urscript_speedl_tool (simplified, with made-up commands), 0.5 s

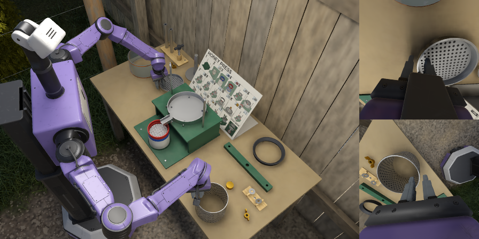R 56 1211 508, 0 100 0, -100 0 -9, 22. L -134 1371 1267, 0 100 1, 94 -1 35, 30. Base. Camera 1394, -1 80 59, 100 1 0

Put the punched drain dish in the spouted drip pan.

right: speedl(in_tool([0.000, 0.000, 0.000, 0.00, 0.00, 0.00]), a=5)
right: rq_move(197)
left: speedl(in_tool([0.000, 0.000, -0.025, 0.00, 0.00, 0.00]), a=5)
left: rq_move(255)
set_base([0.000, 0.000, 0.000])
